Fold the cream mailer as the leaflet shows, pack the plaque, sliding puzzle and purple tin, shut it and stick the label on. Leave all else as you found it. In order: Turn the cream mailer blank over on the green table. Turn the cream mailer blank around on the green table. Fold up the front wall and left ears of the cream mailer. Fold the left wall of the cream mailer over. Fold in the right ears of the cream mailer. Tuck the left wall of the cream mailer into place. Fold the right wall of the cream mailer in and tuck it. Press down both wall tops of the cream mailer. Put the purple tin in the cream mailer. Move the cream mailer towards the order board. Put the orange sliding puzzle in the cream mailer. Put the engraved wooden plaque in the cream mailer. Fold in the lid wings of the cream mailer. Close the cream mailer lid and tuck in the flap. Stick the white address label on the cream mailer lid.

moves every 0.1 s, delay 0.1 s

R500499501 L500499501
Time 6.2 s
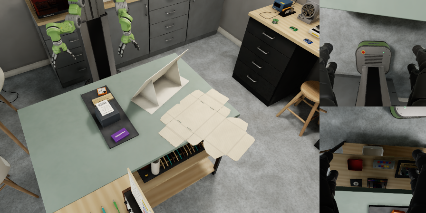C548 R330774608500600500581500559126t518426647i518574647m482574647r482426647e340737681 L444774640500600500419500441126t518574647i518426647m482426647r482574647e428727714

R491497494498499505500t500506500i500494500m500494500r500506500 L511500501499496495500
R477494482496498512500t500512500i500489500m500489500r500511500e499497487 L527500502498490487500
R461488469493496520500t500511500i500489500m500489500r500511500e499496482 L545498502497482478500
R449481460491494527500t500509499i500489499m500489499r500510499 L558493502494477470500
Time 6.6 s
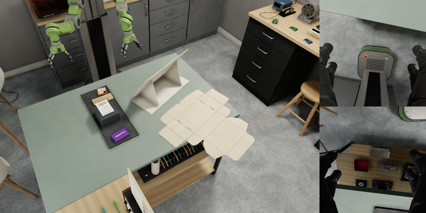C548 R323773603489599497579511561114t518435647i518565647m482565647r482435647e339736679 L452774640512599499426508433126t518574647i518426647m482426647r482574647e428728714

R445472456488493531500t500506500i500489500m500489500r500511500 L564485503491476466500
R447463454486493532500t500505500i500489500m500489500r500511500 L564475504488477464500
R453456454485492533500t500505500i500488500m500488500r500512500 L561466505485478463500
R460449455485491533500t500507500i500496500m500496500r500504500 L556459504483481462500
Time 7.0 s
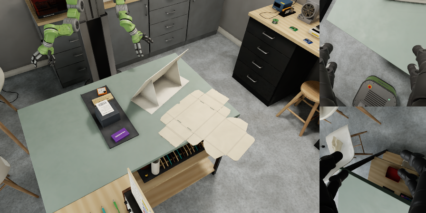C548 R300761584450584480560550563093t518443647i518552647m482552647r482448647e338737669 L480767640556583497461523411126t518574647i518426647m482426647r482574647e428733715

R469443455484489532500t500508500i500496500m500496500r500504500 L549451503481484462500
R478439455483487531500t500508500i500497500m500497500r500503500 L541444502479488462500
R489436456483486531500t500504500i500487499m500487499r500513499 L531438500477492462500
R498433457483485531500t500498500i500498500m500498500r500502500 L522434498476496461500
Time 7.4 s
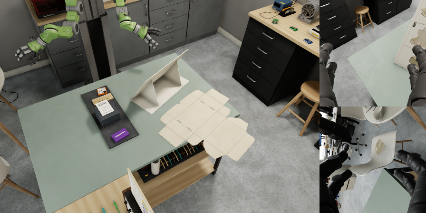C548 R287736565425549456520581555078t518453647i518546647m482546647r482453647e339739662 L500745640590542494490507401126t518574647i518426647m482426647r482574647e427738716

R510432460482483530500t500499500i500499500m500499500r500501500 L511431494476502461500
R521433463483481529500t500502500i500505500m500505500r500495500 L500429491476507462500
R532436466484479528500 L486431487478513463500
R542440470485478528500r500498500 L474434483480518464500
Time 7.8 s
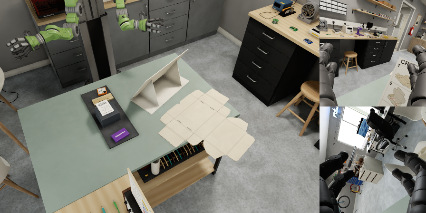C548 R291708547427505432473589536075t518453647i518544647m482544647r482456647e339741658 L503715636598488485483478404126t518574647i518426647m482426647r482574647e427743718

R552447475486476527500 L462443477484523466500
R561452480487475527500 L453451472488527468500
R567461485489474527500 L445465468494531472500
R573470490491473526500 L440479465500534476500
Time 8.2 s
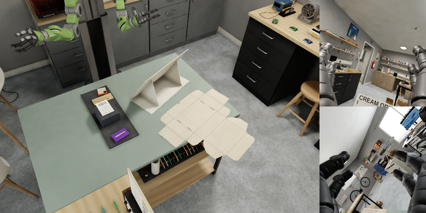C548 R314686535458469415434575505075t518454647i518545646m482545646r482454647e340742657 L486691626573442463442475423126t518574647i518426647m482426647r482574647e426748721

R575480497493473525500 L440497465506533481500
R572489503495474524500 L445512466511530486500
R567496508496476522500e500454518 L453523470515526491500e500507505
R562504512498478520500e500474510 L464531475518521496500e498505510
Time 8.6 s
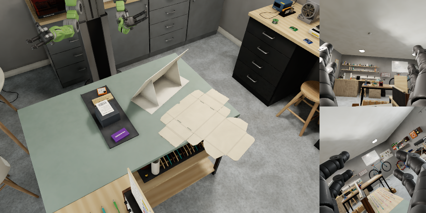C548 R345679532503456410416547473075t518454647i518545646m482545646r482454647e341734661 L461691610535434433411498455126t518574647i518426647m482426647r482574647e425752725

R559511512500478519500 L472536479519516498500
R545513508501483515500 L481531484516511499500
R523506505501491508500 L491516492509505500500
hold
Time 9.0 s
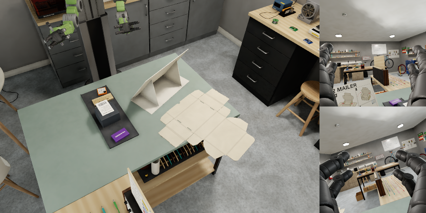C548 R367682535535460415417528452075t518454647i518545646m482545646r482454647e342726664 L451704602518451415404509474126t518574647i518426647m482426647r482574647e424754728

hold
hold
hold
hold
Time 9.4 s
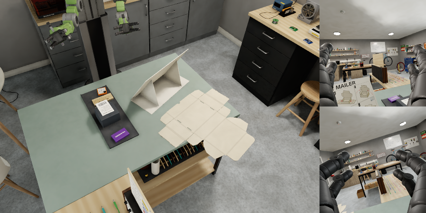C548 R367682536536461416417528451075t518454647i518545646m482545646r482454647e342725664 L450704602518452414404509475126t518574647i518426647m482426647r482574647e424754729

R501498503 L499499502
hold
hold
hold
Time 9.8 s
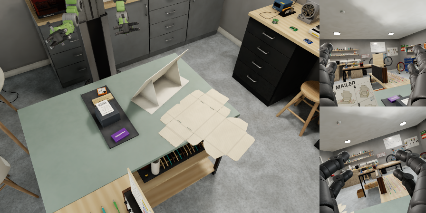C548 R367682536536461416417528451075t518454647i518545646m482545646r482454647e342725664 L450704602518452414404509475126t518574647i518426647m482426647r482574647e424754729

R527512512501490510500e500501501 L500525497511501503500e500501499
R551526521502481519500e501507499 L500549493521502506500e498502509
R548529521503481519500e501511497 L503549497520500507500
R532524517503486515500e500509497 L508533502514496506500e499499506
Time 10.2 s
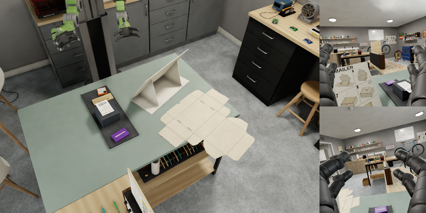C548 R381689541555470422422516439075t518454647i518545646m482545646r482454647e342726665 L450717599518469407403509478126t518574647i518426647m482426647r482574647e424755731

R523521515503489513500e500507498 L511524505510494505500e499505504
R521520515503490512500 L512522506509494505500
R521520515503489512500 L515524508509493505500
R522525518504488513500 L527529518510485507500
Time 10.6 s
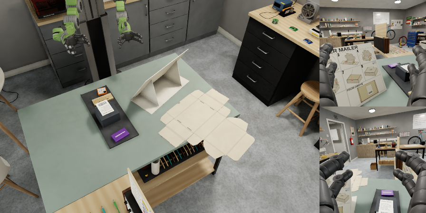C548 R391699546571485431431506428075t518454647i518545646m482545646r482454647e342729664 L455729601527485405404506472126t518574647i518426647m482426647r482574647e423756734

R520528519505489514500 L539532528510478509500
R513518514503493509500 L540522533505476508500
R505506507501497504500 L533511530501480505500
R500500502 L519504519500488502500
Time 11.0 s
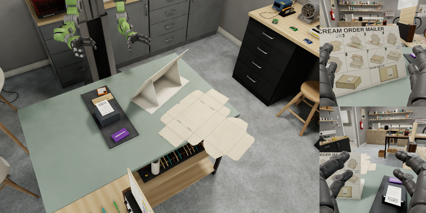C548 R398709552580499440440500420075t518454647i518545646m482545646r482454647e343728665 L470741611553499415415501447126t518574647i518426647m482426647r482574647e422759738

hold
hold
hold
hold
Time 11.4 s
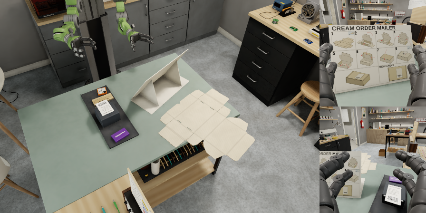C548 R398709552580500440440500420075t518454647i518545646m482545646r482454647e342728664 L474741614559500419419500441126t518574647i518426647m482426647r482574647e422760738

hold
B500502500
B501506500
B503513500
B504521500
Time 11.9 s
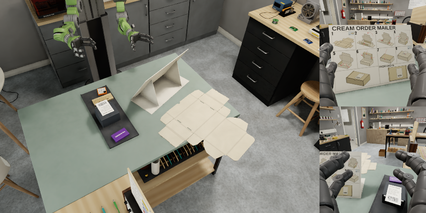C548 R399709552580500440440500420075t518454647i518545646m482545646r482454647e343728665 L474741614559500419419500441126t518574647i518426647m482426647r482574647e423760739

B505528500
B507534500
B508540500
B509545500
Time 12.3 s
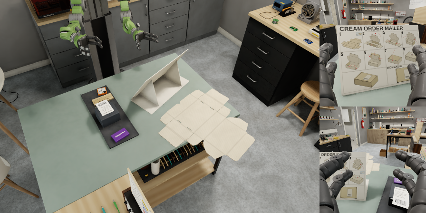C548 R409709557580500440440500420075t518454647i518545646m482545646r482454647e353728670 L484741619559500419419500441126t518574647i518426647m482426647r482574647e433760744

B510550500
B511555500
B512560500
B512563500
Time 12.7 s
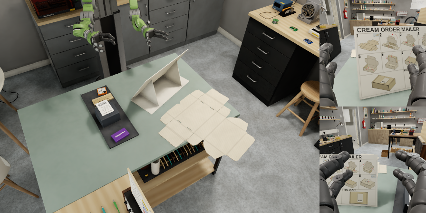C548 R428709566580500440440500420075t518454647i518545646m482545646r482454647e372728678 L503741628559500419419500441126t518574647i518426647m482426647r482574647e452760752

B513566500
B513569500
B514571500
B514572500
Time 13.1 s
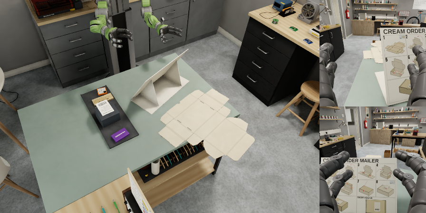C548 R453709578580500440440500420075t518454647i518545646m482545646r482454647e398728690 L529741640559500419419500441126t518574647i518426647m482426647r482574647e477760764

B514573500
B514572500
B514572500
B514570500
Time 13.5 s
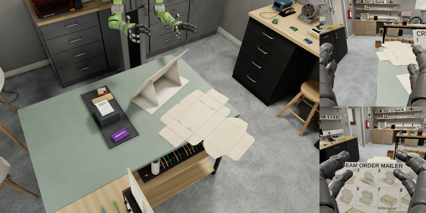C548 R481709591580500440440500420075t518454647i518545646m482545646r482454647e425728703 L557741653559500419419500441126t518574647i518426647m482426647r482574647e505760777

B513568500
B513565500
B512562500
B511558500
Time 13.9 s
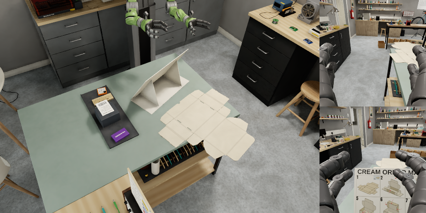C548 R508709604580500440440500420075t518454647i518545646m482545646r482454647e452728716 L583741666559500419419500441126t518574647i518426647m482426647r482574647e532760790

B510553500
B510548500
B509543500
L498499500 B507537500
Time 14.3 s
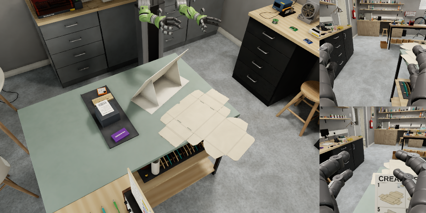C548 R529708614580500440440500420075t518454647i518545646m482545646r482454647e473728726 L604741676559500419419500441126t518574647i518426647m482426647r482574647e553760800

B506530500
B505524500
B503518500
B502511499
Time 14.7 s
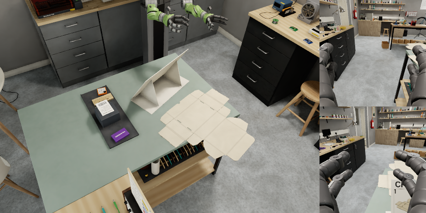C548 R542708620580500440440499420075t518454647i518545646m482545646r482454647e485728732 L617741682559500419419500441126t518574647i518426647m482426647r482574647e565760806

B501505499
B504503498
B510506494
B518512489
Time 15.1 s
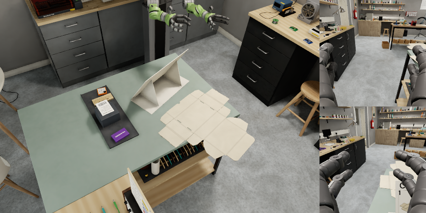C548 R544708621580500440440500420075t518454647i518545646m482545646r482454647e488728733 L619741683559500419419500441126t518574647i518426647m482426647r482574647e568760807

B524518484
B531522481
B537526477
B543530474
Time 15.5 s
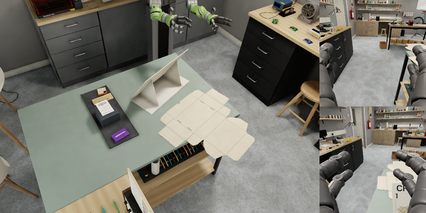C548 R546708616577500437437500423075t518454647i518545646m482545646r482454647e496728730 L624741674555500417417500445126t518574647i518426647m482426647r482574647e579760801

B547533470
B552535468
B555537465
B558539464
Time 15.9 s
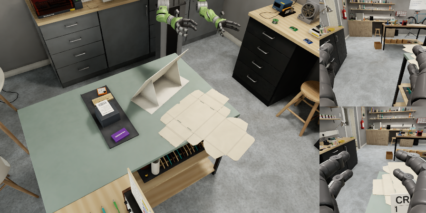C548 R553708606572500430430500428075t518454647i518545646m482545646r482454647e512728724 L635741657548500412412500452126t518574647i518426647m482426647r482574647e601760787

B560540463
B561541462
B561541462
B560541462
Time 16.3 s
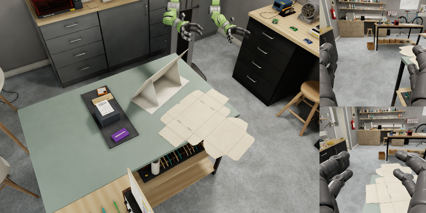C548 R560709592564500423423500436075t518454647i518545646m482545646r482454647e532728714 L647741634539500408408500461126t518574647i518426647m482426647r482574647e626760767

B559540463
B557538464
B553536467
B549533470
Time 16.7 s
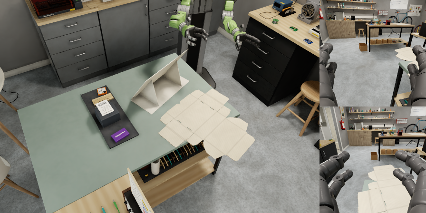C548 R565709577555500417417500445075t518454647i518545646m482545646r482454647e550728702 L656741610528500404404500472126t518574647i518426647m482426647r482574647e650760745

B544530472
B539527475
B533523479
B527519484
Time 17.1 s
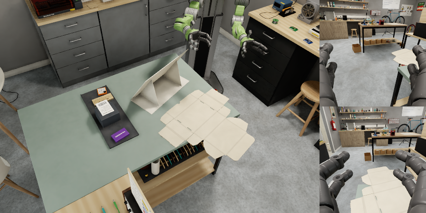C548 R567709566548500412412500452075t518454647i518545646m482545646r482454647e563728692 L661741591520500402402500480126t518574647i518426647m482426647r482574647e666760726

B520514488
B513510491
B506504496
hold
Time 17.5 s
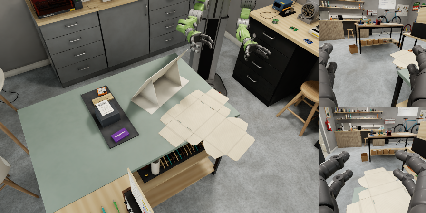C548 R569709560544500410410500456075t518454647i518545646m482545646r482454647e569728686 L664741582516500401401500484126t518574647i518426647m482426647r482574647e673760716

hold
hold
hold
hold
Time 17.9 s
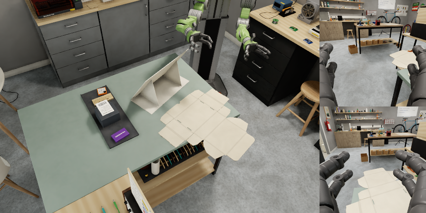C548 R567708561544500410410500456075t518454647i518545646m482545646r482454647e569728686 L663741582516500401401500484126t518574647i518426647m482426647r482574647e673760716

hold
hold
hold
hold
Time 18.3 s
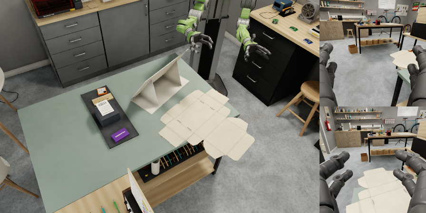C548 R568709560544500410410500456075t518454647i518545646m482545646r482454647e569728685 L663741581516500401401500484126t518574647i518426647m482426647r482574647e673760715

hold
B501501499
B503504494
B508509486
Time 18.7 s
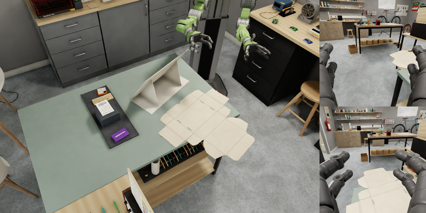C548 R568709560544500410410500456075t518454647i518545646m482545646r482454647e569728685 L663741582516500401401500484126t518574647i518426647m482426647r482574647e674760715

B513514477
B518520468
B523525460
B528529452
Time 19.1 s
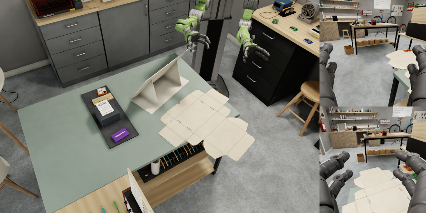C548 R563708560539500408408500461075t518454647i518545646m482545646r482454647e572728685 L659741576510500401401500490126t518574647i518426647m482426647r482574647e678760708

B532533445
B535537439
B539541433
B543543428
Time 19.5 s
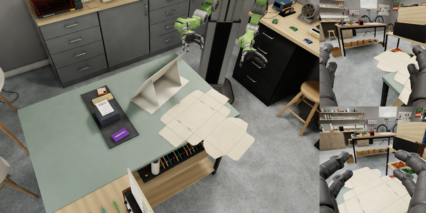C548 R552709561524500403403500476075t518454647i518545646m482545646r482454647e580728683 L649741561495500400400500505126t518574647i518426647m482426647r482574647e688760689

B546545423
B548547420
B549549417
B550550415
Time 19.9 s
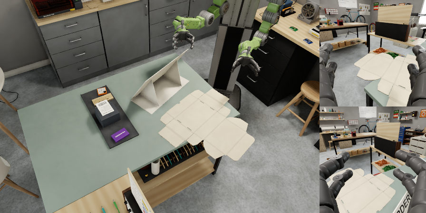C548 R536708565502500400400500498075t518454647i518545646m482545646r482454647e590728677 L631741544473500404404500527126t518574647i518426647m482426647r482574647e697760660

B551551414
B551551414
B551550415
B550549417
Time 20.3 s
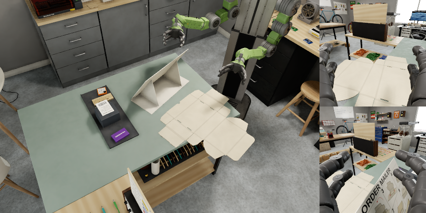C548 R520708573477500403403500523075t518454647i518545646m482545646r482454647e600728669 L607741529450500413413500550126t518574647i518426647m482426647r482574647e700760626

B548547420
B545545423
B542543428
B539540433
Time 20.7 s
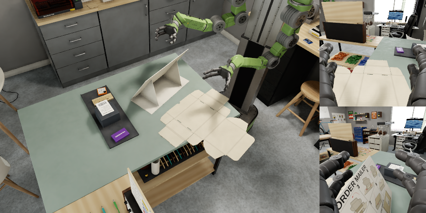C548 R507709584455500411411500545075t518454647i518545646m482545646r482454647e607728659 L581741521431500428428500569126t518574647i518426647m482426647r482574647e694760594

B536537439
B532533445
B527529452
B522524460
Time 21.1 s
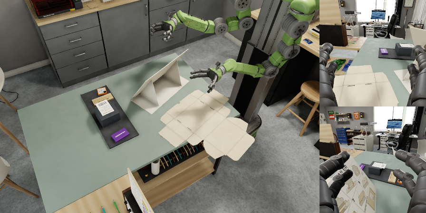C548 R499708595440500420420500560075t518454647i518545646m482545646r482454647e611728650 L560741519419500441441500581126t518574647i518426647m482426647r482574647e684760570

B518520468
B513515477
B508509486
B503504494
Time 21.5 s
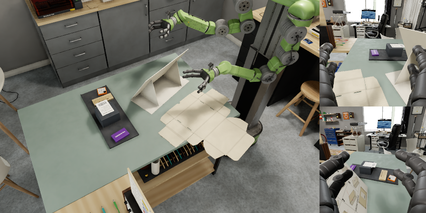C548 R495709601432500427427500568075t518454647i518545646m482545646r482454647e612728645 L549741520414500450450500586126t518574647i518426647m482426647r482574647e678760558

B500503497
B498505495
B496509492
B494514488
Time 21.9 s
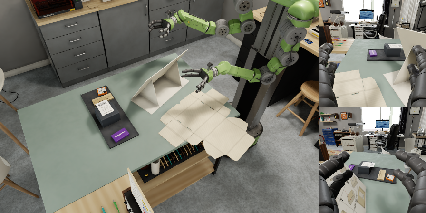C548 R495709603431500428428500569075t518454647i518545646m482545646r482454647e613728645 L548741521413500451451500587126t518574647i518426647m482426647r482574647e677760557

B493519485
B491524481
B490527477
B488531474
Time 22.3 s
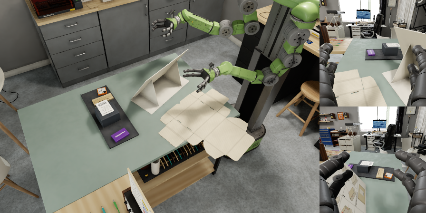C548 R501709606428500431431500572075t518454647i518545646m482545646r482454647e621728642 L550741521411500455455500589126t518574647i518426647m482426647r482574647e681760552

B487534471
B486538468
B485542464
B484546462
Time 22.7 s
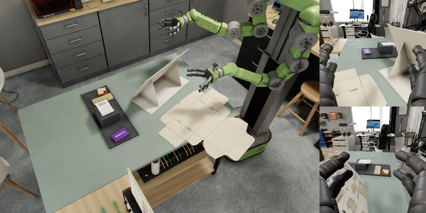C548 R513709611422500437437500578075t518454647i518545646m482545646r482454647e635728637 L555741523407500462462500593126t518574647i518426647m482426647r482574647e688760542

B482549459
B481552457
B480555454
B480558452
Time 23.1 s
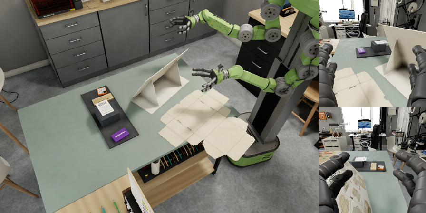C548 R530709616416500446446500584075t518454647i518545646m482545646r482454647e655728628 L561741524404500473473500596126t518574647i518426647m482426647r482574647e696760527

B479561449
B478563447
B477565445
B477567444
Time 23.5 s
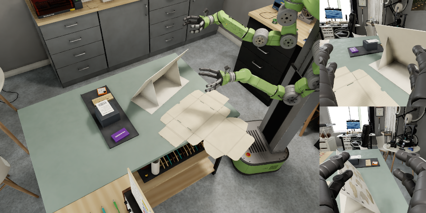C548 R552709620409500459459500591075t518454647i518545646m482545646r482454647e677728614 L569741524401500488488500599126t518574647i518426647m482426647r482574647e703760508

B476569442
B476570441
B475572440
B475573440
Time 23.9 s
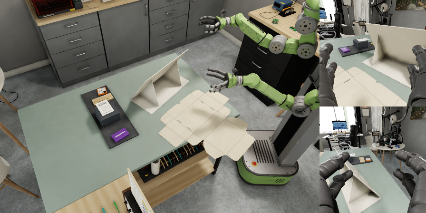C548 R578709621403500475475500597075t518454647i518545646m482545646r482454647e700728593 L579741523400500505505500600126t518574647i518426647m482426647r482574647e707760485

B475574439
B475574438
B475574438
B474574438
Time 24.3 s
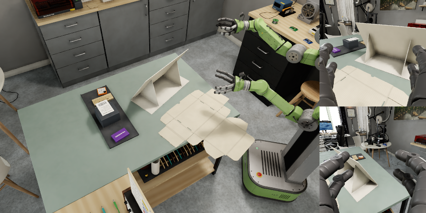C548 R605709616400500493493500600075t518454647i518545646m482545646r482454647e720728568 L588741520403500522522500597126t518574647i518426647m482426647r482574647e708760459

B474575438
B475574438
B476573439
B476572440
